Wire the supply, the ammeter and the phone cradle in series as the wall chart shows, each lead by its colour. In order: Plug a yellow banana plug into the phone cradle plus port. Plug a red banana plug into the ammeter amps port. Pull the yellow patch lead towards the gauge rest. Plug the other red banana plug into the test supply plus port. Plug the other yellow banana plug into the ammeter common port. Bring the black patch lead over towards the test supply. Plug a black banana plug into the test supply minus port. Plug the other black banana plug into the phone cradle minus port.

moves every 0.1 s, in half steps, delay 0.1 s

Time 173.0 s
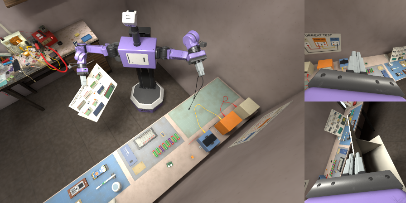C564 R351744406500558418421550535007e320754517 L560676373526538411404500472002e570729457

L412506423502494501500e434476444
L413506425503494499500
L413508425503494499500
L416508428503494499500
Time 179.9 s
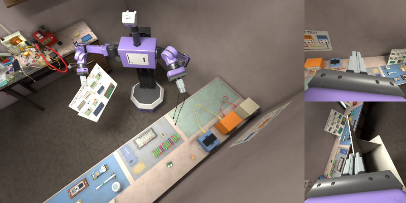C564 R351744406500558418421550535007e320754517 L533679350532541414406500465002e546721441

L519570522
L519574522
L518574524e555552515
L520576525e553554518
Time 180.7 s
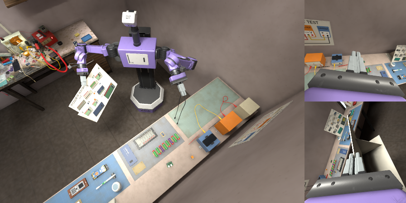C564 R351744406500558418421550535007e320754517 L539702357532541415407500464002e565737447

L564604559513492506500
L567604561514490507500
L570606561514490507500
L570604561514490507500
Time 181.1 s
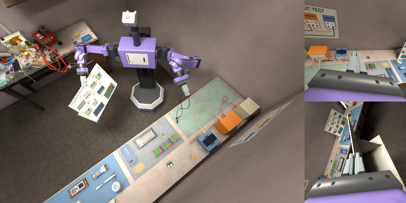C564 R351744406500558418421550535007e320754517 L548718365534547419408499461002e575745458

L569606562514492507500
L569604562514492507500
L569606562514490507500
L569604562514490507500
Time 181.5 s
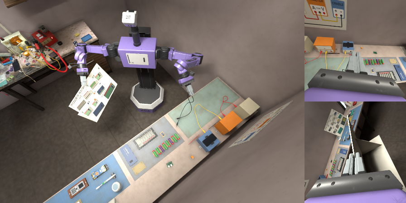C564 R351744406500558418421550535007e320754517 L558733374536553423410499457002e583751472

L567606561514490507500
L566604563512492508500e511510610
L565604562512492508500
L563602561510494507500
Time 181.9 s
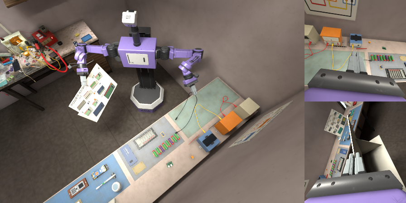C564 R351744406500558418421550535007e320754517 L570752385538561430412499452002e587754489

L561600560511494505500
L560602559509494504500
L560602559509494504500
L558600557507494504500
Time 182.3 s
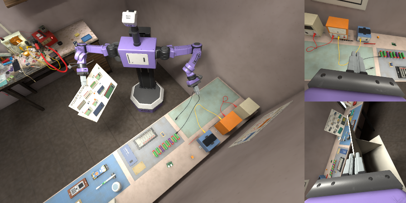C564 R351744406500558418421550535007e320754517 L579766393538565434414499449002e587756506

L555600558507496504500
L555598558507496504500e478506574
L553598557e474506569
L553598557505496503500e474506564
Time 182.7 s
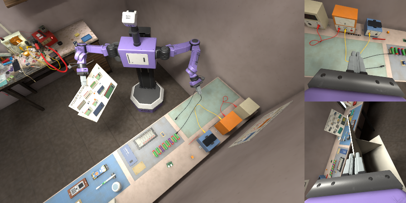C564 R351744406500558418421550535007e320754517 L589785403539569438416499446002e584758519

L553598557505496503500e475506556
L553598557505496503500
L553598557506496502500
L553598557506496502500
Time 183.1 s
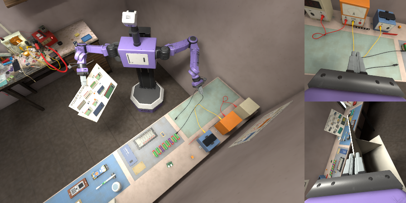C564 R351744406500558418421550535007e320754517 L597800412539571441417499444002e580759529

L553598557506496502500
L553598554505496503500
L550596552505498503500
L542590545503498502500
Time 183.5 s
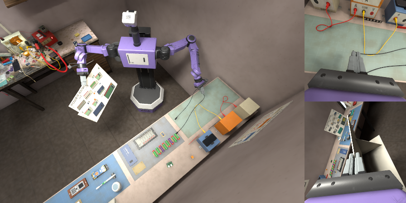C564 R351744406500558418421550535007e320754517 L606816421539573444418500443002e576761534

L533584536
L526572527
L517560518
L511540512
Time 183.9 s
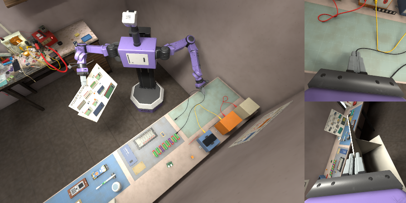C564 R351744406500558418421550535007e320754517 L612830428539574445419500442002e575764536

hold
hold
hold
hold
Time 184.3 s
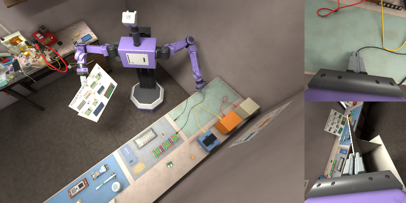C564 R351744406500558418421550535007e320754517 L613835429539574446419500442002e575766536

hold
L503480502
L508458506502498501500
L513434509
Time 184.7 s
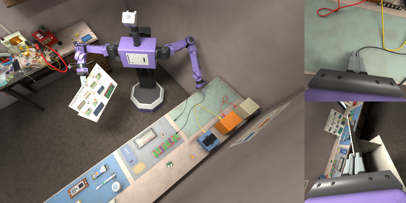C564 R351744406500558418421550535007e320754517 L613835429539574446419500442002e575765536

L518422512500496500500
L529422517500496500500
L542428523500494500500e491464518
L558444529500492500500
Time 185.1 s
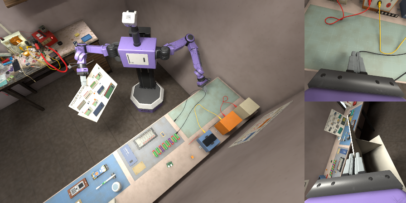C564 R351744406500558418421550535007e320754517 L616824431540575447420500441002e574761539

L569458534500490500500
L575476535500490500500
L578492535498490499500
L574514532498492499500
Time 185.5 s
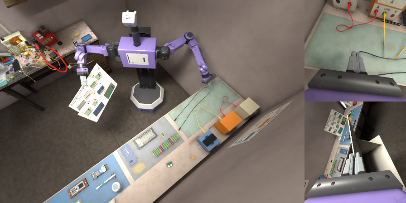C564 R351744406500558418421550535007e320754517 L626816436542575449422500437002e572757540

L566534527498494499500
L555552522500496500500
L543562514
L537568510
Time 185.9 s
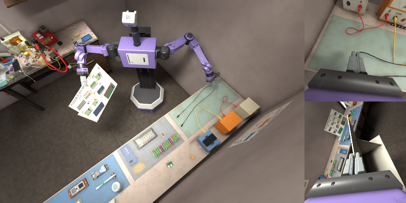C564 R351744406500558418421550535007e320754517 L637820440544574450425500434002e573759539

L531570508
L526564508
L522554507
L516536505
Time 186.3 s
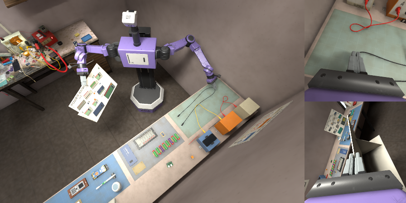C564 R351744406500558418421550535007e320754517 L642831442544575450425500434002e575763536

L508518503
hold
hold
hold
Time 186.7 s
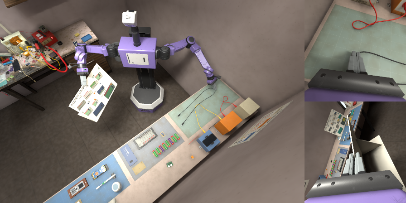C564 R351744406500558418421550535007e320754517 L644835442544575450425500434002e576765535

L500500500500500500528
hold
hold
hold
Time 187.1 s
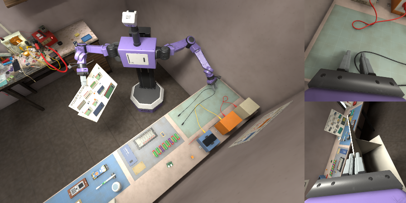C564 R351744406500558418421550535007e320754517 L644835442544575450425500434030e576765535

L500486500
L500464500
L500438500
L498418499
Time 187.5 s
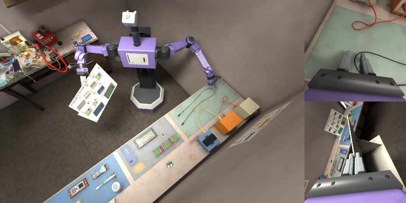C564 R351744406500558418421550535007e320754517 L644833442544574450425500434030e576764535

L490404493498504499500e492462516
L479392484497508498500
L464386474495514497500
L449382461493520496500
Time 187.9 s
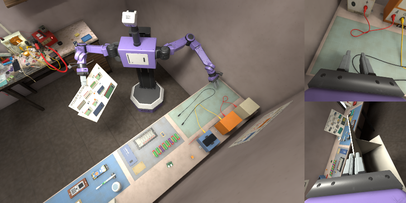C564 R351744406500558418421550535007e320754517 L643819441544574449424500435030e574759538

L432386450493524496500
L417398440493528496500
L401416432493528496500
L389440429495530497500e502486497
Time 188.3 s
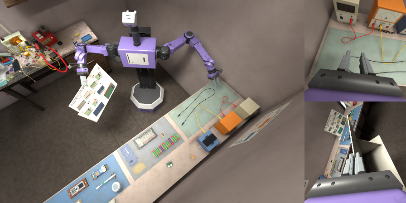C564 R351744406500558418421550535007e320754517 L635803436540571443418500443030e572755540

L379458425496528499500e509486487
L375472424496528499500
L372480422496528499500
L370482424496528499500
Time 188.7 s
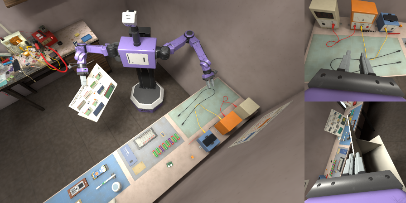C564 R351744406500558418421550535007e320754517 L615792423531569434409500458030e573752539

L370484424497528501500
L372482425497528501500
L370482424497528501500e533498440
L370482424496526499500e533496436
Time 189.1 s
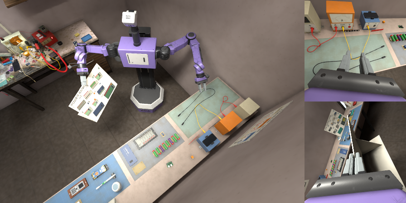C564 R351744406500558418421550535007e320754517 L595790410520568429404500472030e577753533

L369482426496526499500
L371484427497526501500
L369482426497528501500
L372482425497528501500
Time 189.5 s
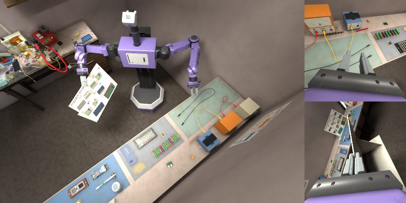C564 R351744406500558418421550535007e320754517 L576787399512567426401500484030e583753521

L371482427496528499500
L376482430496526499500
L389484439496522499500
L411486450498518499500
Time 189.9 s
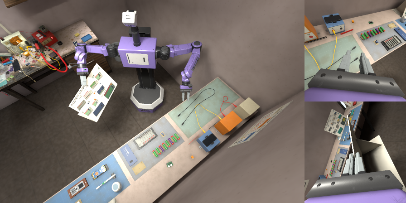C564 R351744406500558418421550535007e320754517 L553784386499565424400500501030e587754505

L438490466498514499500
hold
L487498494
hold
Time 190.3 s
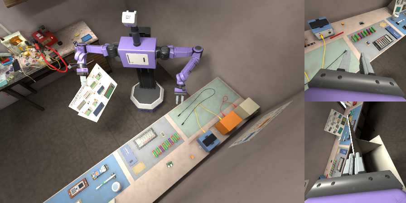C564 R351744406500558418421550535007e320754517 L541782379493565424400501510030e587755493

hold
hold
hold
B503500506
B509500515
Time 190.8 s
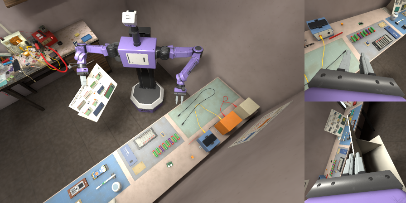C564 R351744406500558418421550535007e320754517 L541782379492565424401500510030e587755493

B516500528
L503504495 B522501539
R504500493 L505504496 B528501550
R505500496 B533502559
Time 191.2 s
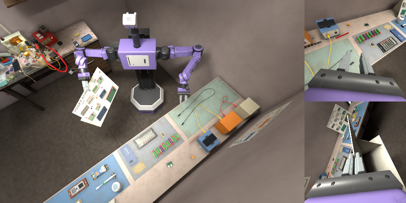C564 R360744391507558419418550528007e320754503 L552782380499564424400501502030e589755496

B538502567
R504498498 B542503575
B545503579
L503502499500498500500 B547504583
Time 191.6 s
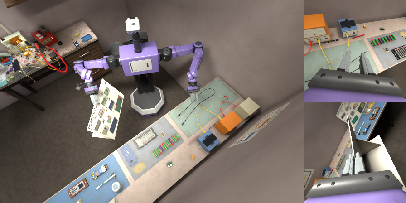C564 R382744364520558421415550515007e325754464 L573782385511564424401501486030e590755507

B548504584
R503498502 B549504585
B548504583
B546504581
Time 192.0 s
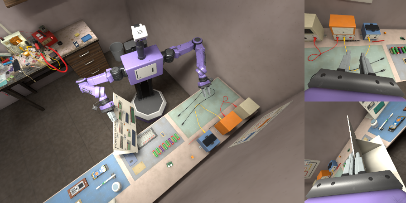C564 R422744332538558428414550494007e342754415 L602782397529564429407501462030e590755520

B543503576
B540503569
B536502562
B531502554
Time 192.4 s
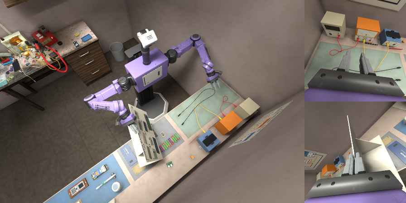C564 R468744309554558439417550474007e368754376 L628783416545565439419501441030e587755531

R496496502 L499498502 B525502543
R495496504 B519501533
L497498501 B512501521
R492496504 B505501510
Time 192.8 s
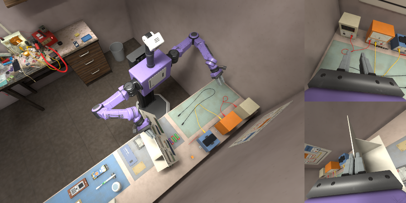C564 R492744303561558446421550465007e387754355 L639783427552565444426500432030e584755537

L497498498500502500500
hold
L497498501
hold
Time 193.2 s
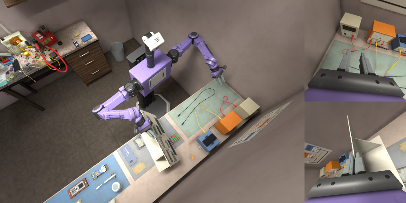C564 R493744303561558446421550464007e389754353 L639782428552565444427500432030e584755538

hold
hold
hold
hold
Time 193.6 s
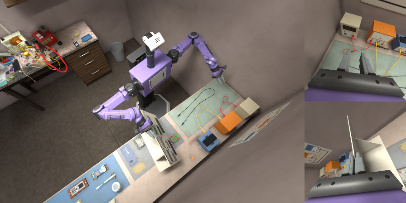C564 R493744303562558446421550464007e389754353 L639782428552565444427500432030e584755538

hold
R500498500
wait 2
L484504487500508500500 B500500500
L467510471500518500500
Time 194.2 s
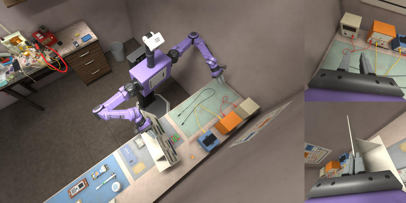C564 R493744303562558446421550464007e389754353 L639782428552565444427500432030e583755538

L443518448500532500500
L426524434500542500500
L414526424500548500500
L409530420500550500500
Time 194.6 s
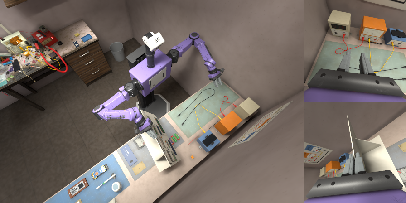C564 R493744303562558446421550464007e389754353 L630785420542565436416501445030e585756536

L407528419497552501500
L407530419497552501500
L406528421497552501500
L406530421500552500500
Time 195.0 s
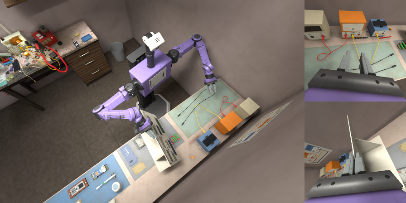C564 R493744303562558446421550464007e389754353 L616790407523564427404500471030e590756531

L405530423500552500500
L405530423500552500500
L405528423499552502500e538516424
L404528424499552502500e538518417
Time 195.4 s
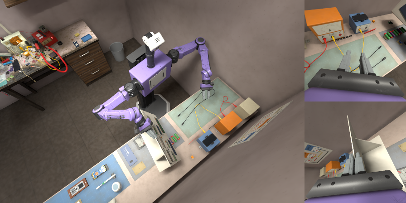C564 R493744303562558446421550464007e389754353 L602794396504564424400501496030e596758522

L405528425499550502500e535524415
L405530425498550499500
L405530425498550499500
L407528427498552499500
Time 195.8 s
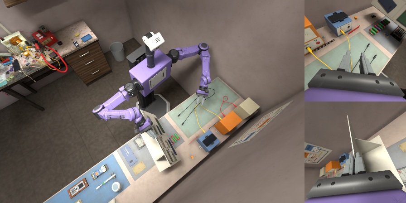C564 R493744303562558446421550464007e389754352 L586800382479564426404500527030e602761508

L406532428499552502500
L409536430499550502500
L419554437499542502500
L434572447500532500500
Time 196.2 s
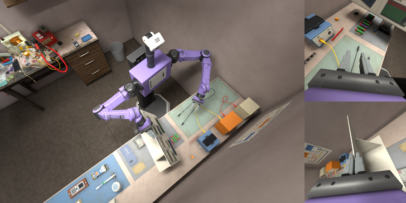C564 R493744303562558446421550464007e389754352 L571805370459564435415500553030e606765491

L453588459
R501498503 L468592472498510499500
L481584482
L488572490
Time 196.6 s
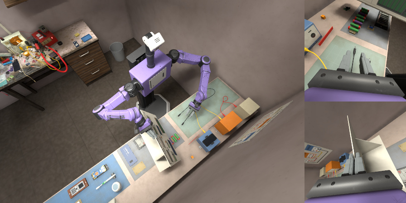C564 R493744303562558446421550464007e389754352 L563818363452564440422500563030e605771479

L493546493
L496524495
hold
hold
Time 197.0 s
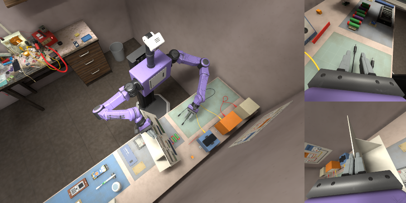C564 R493744303562558446421550464007e389754352 L562826362452564440422500563030e603775476

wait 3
L492508490
L481518478
L470530466
L464536460
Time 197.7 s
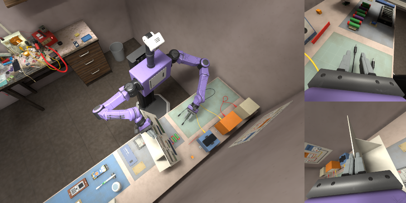C564 R493744303562558446421550464007e389754352 L561827360452564440422501563030e603776474

L467540464
L473538472
L483536482
L489530488
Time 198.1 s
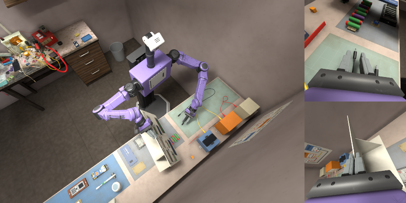C564 R493744303562558446421550464007e389754352 L556832355452564440422500563030e600779467

L494520494
hold
hold
hold
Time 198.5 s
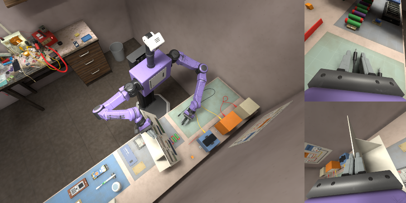C564 R493744303562558446421550464007e389754352 L554837353452564440422500563030e599781465

L500500500500500500470
hold
hold
hold
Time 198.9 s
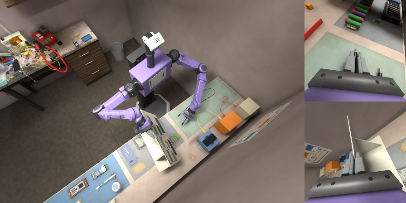C564 R493744303562558446421550464007e389754352 L554837353452564440422500563011e599781465

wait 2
L500480500
L500456500
L500430500e512472508
L502418504
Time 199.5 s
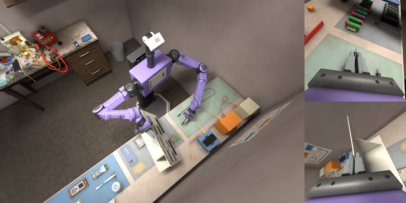C564 R493744303562558446421550464007e389754352 L554834353452564440422500563010e600780465

L518412509500494500500
L540414519500488500500
L572436536500478500500
L601464550500470500500
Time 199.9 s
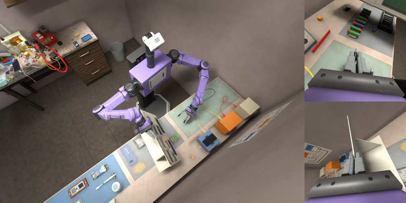C564 R493744303562558446421550464007e389754352 L558820354454564438420501560010e602774468

L622486559500464500500
L630498564500462500500
L632500566500462500500
L632502566500460500500
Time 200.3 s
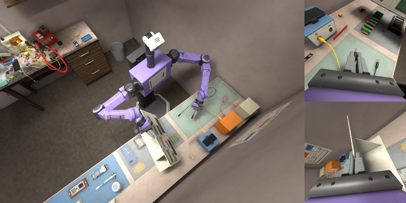C564 R493744303562558446421550464007e389754352 L576817363467564430410501543010e605770482

L632502566500460500500
L633502567500460500500
L633500567500462500500
L633500567500460500500
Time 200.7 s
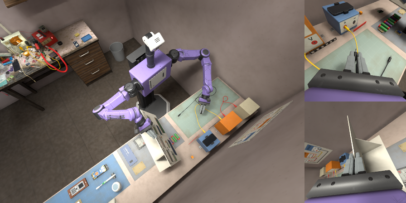C564 R493744303562558446421550464007e389754352 L597817374483564425403500522010e605767496

L633500567500460500500
L633500567500460500500
L632500568500460500500
L632498568500460500500
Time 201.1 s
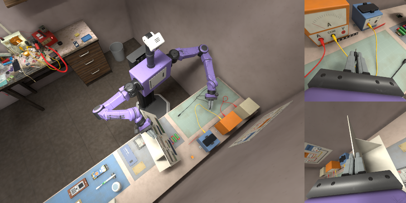C564 R493744303562558446421550464007e389754352 L618818385499564423400500501010e602765507

L634500569500460500500
L634500569501462498500e488500528
L634500569501462498500
L633500571501460498500
